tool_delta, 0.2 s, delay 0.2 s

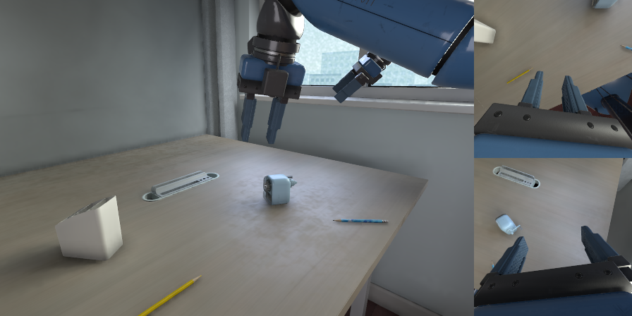R 316 52 844, -63 71 32, 26 -19 95, 94. L 36 95 453, -16 97 19, 98 14 11, 35. Camera 355, 0 29 96, 100 1 0

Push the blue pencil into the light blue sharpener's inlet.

R498487483498489482500 L529607522498493566491
